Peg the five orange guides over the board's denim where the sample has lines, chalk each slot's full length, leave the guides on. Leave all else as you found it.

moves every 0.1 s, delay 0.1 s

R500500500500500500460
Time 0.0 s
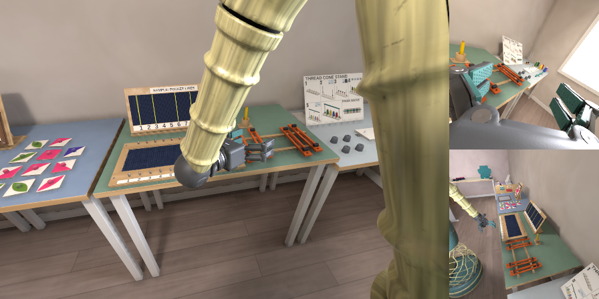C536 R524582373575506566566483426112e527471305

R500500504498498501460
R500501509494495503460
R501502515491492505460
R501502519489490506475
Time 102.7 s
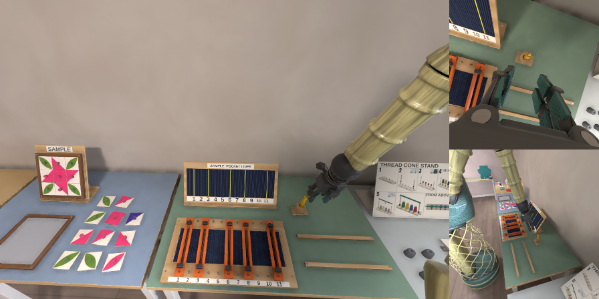C536 R597655382501595531600500496045e602488321

hold
hold
hold
hold
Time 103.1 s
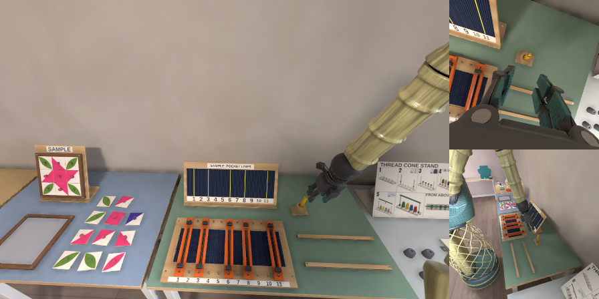C536 R597655382501595531600500496045e602488320

hold
hold
hold
hold
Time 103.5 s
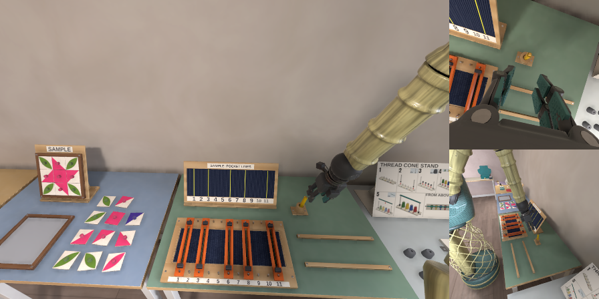C536 R597655382501595531600500496045e602488321

hold
hold
hold
hold
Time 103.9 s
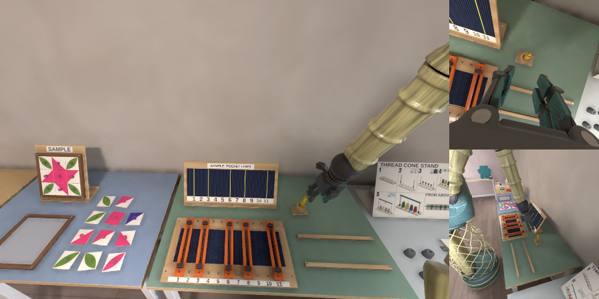C536 R597655382501595531600500496045e602488321

done
